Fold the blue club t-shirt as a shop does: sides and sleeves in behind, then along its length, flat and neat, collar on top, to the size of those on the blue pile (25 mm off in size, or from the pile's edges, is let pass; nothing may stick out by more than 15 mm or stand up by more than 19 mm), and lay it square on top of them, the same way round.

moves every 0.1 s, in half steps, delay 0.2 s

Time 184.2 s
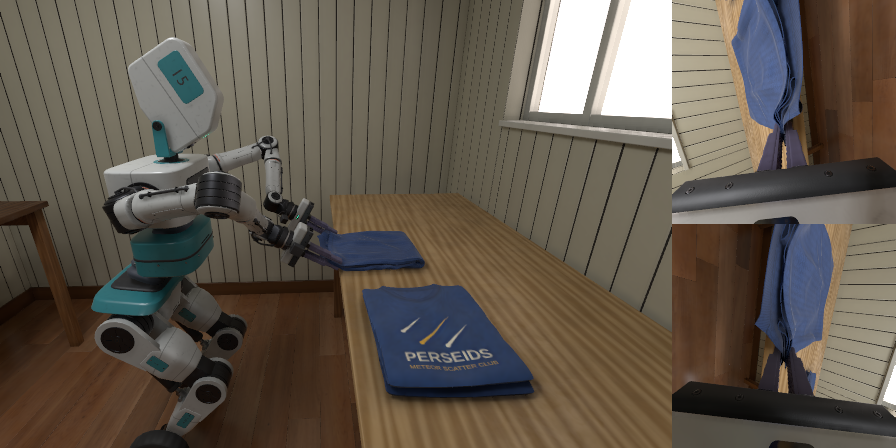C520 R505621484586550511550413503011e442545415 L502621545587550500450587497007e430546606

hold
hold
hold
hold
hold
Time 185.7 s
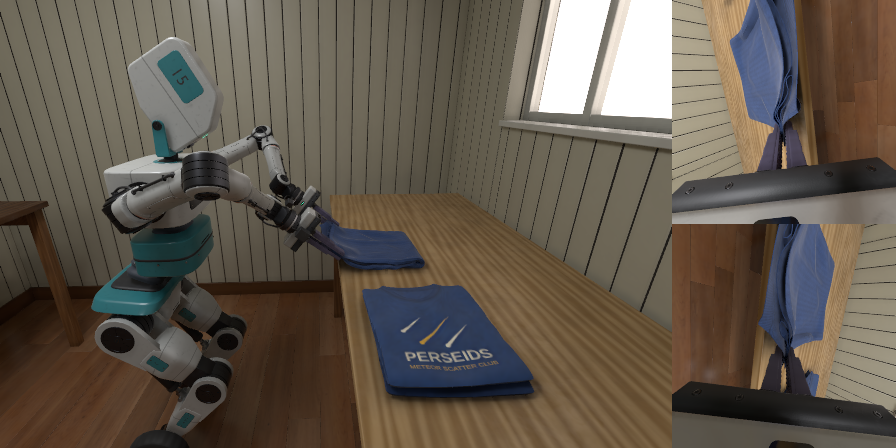C520 R507612483577563510563423503008e436534413 L503612545577564499436577497007e424535607

R510452498497500530500 L508450502497500530500e488468488
R510448498499500532500 L508448502497500532500
R508448498499500532500 L508448502499500532500
R508448500497500532500 L508448500499500532500
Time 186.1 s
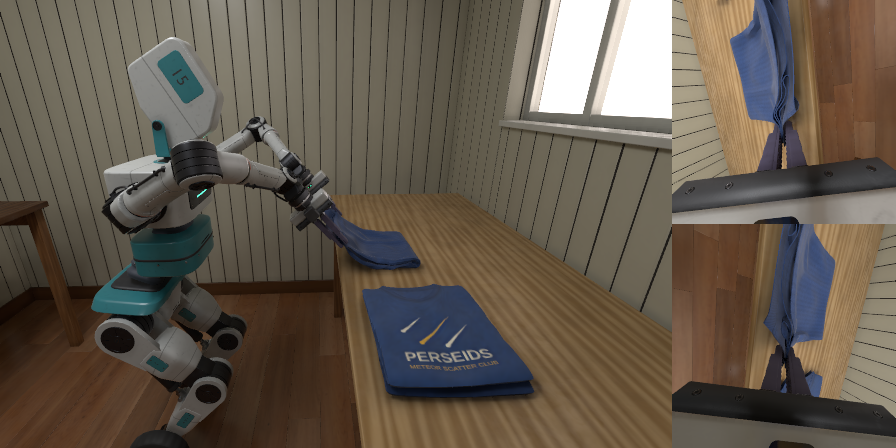C520 R509601483562578509578437504008e433529413 L505601546563577498423563496007e421526605

R508450500497500532500 L508450500499500532500
R506452500499500532500 L506452500499500532500
R506452500499500530500 L506452500499500530500
R506454500497500526500 L506454500499500528500
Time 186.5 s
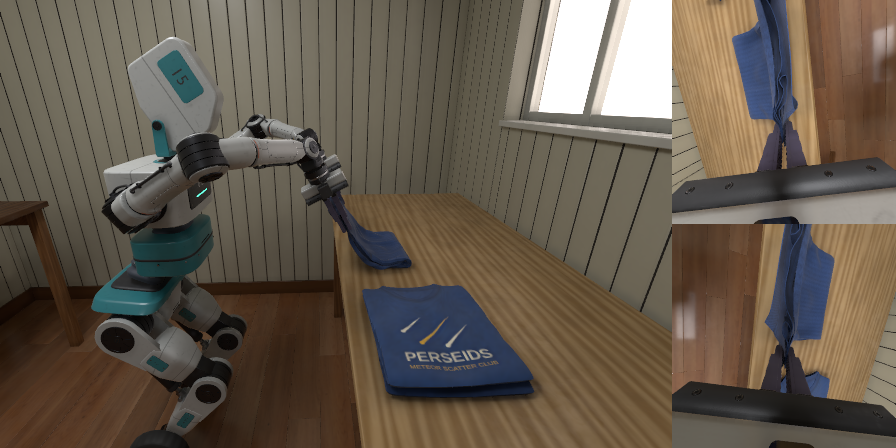C520 R511591483545589508589455505008e435527419 L507591546546589497411545495007e424525600

R506458500497500524500 L506460502499500526500
R506462498497500522500 L506462502499498522500
R506466498499500520500 L506466500501498520500
R508470498497502518500 L506470502501500518500
